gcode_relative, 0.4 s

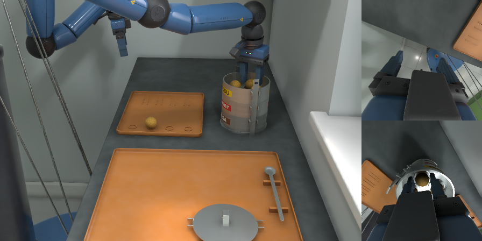R 709 -17 961, 9 11 -99, 76 -65 0, 43. L 303 356 967, 14 9 -99, 1 -100 -9, 94. Base. Camera 308 -1314 1494, 12 88 -45, 99 -13 0

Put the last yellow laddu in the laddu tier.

T1 G91 G1 X-25.2 Y-6.3 Z54.6 A-1.0 B0.7 C0.0 S49.5
